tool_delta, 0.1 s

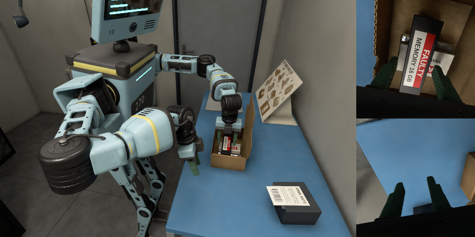R 44 514 497, 25 97 -5, 17 1 98, 40. L 208 604 744, 0 100 1, 97 0 -26, 60. Base. Camera 672, -2 53 85, 100 4 0

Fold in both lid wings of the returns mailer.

R469506493492499473500 L516495461500496499500 B500500500
